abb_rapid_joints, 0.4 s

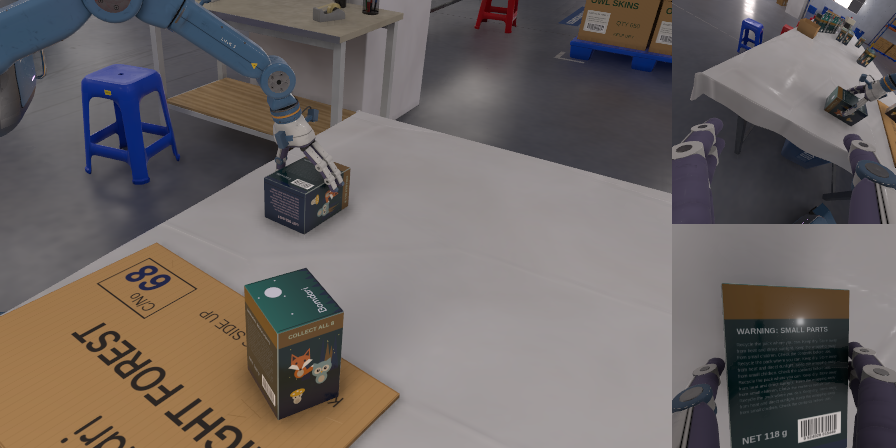R joints 121 -4 65 0 -37 50, 727 -194 76, 29 -2 -96, 66 -72 21, 126, tips 0 -75 146, 12 74 147, -12 74 147. L joints 167 62 116 -16 -14 51, 589 288 223, 67 -52 -53, -42 -85 31, 126, tips 0 75 145, 12 -74 147, -12 -74 147. Torso joints 619. Camera 502 -1332 675, 21 83 -52, 97 -22 4
T_ROB_R: MoveAbsJ [120.6,-4.1,65.4,-0.2,-37.3,50.3], vmax, fine, tool0;
T_ROB_R: g_MoveTo 126.1;
T_ROB_R: Set_thumb [0.0,-74.9,145.6];
T_ROB_R: Set_index [11.5,74.5,146.8];
T_ROB_R: Set_middle [-11.5,74.0,146.8];
T_ROB_L: MoveAbsJ [167.2,61.9,116.0,-16.0,-13.6,50.9], vmax, fine, tool0;
T_ROB_L: g_MoveTo 126.1;
T_ROB_L: Set_thumb [0.0,75.2,145.4];
T_ROB_L: Set_index [11.5,-74.1,146.5];
T_ROB_L: Set_middle [-11.5,-74.1,146.5];
Set_torso [619.3];

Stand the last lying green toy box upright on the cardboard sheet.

T_ROB_R: MoveAbsJ [113.0,-5.7,50.0,-0.4,-47.3,52.0], vmax, fine, tool0;
T_ROB_R: Set_thumb [0.0,-75.6,145.8];
T_ROB_R: Set_index [11.5,74.2,147.0];
T_ROB_R: Set_middle [-11.5,74.6,147.0];
T_ROB_L: MoveAbsJ [167.4,62.2,116.1,-17.3,-13.6,52.1], vmax, fine, tool0;
